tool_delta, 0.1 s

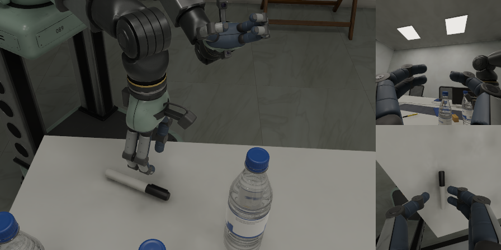R -57 529 498, 0 100 0, -45 0 -89, 34, tips 0 -26 145, 12 25 146, -12 25 146. L 98 349 645, 16 -66 -73, -98 0 -20, 40, tips 0 29 129, 12 -28 130, -12 -28 131. Camera 624, 1 68 74, 100 -1 0

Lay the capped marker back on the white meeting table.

done
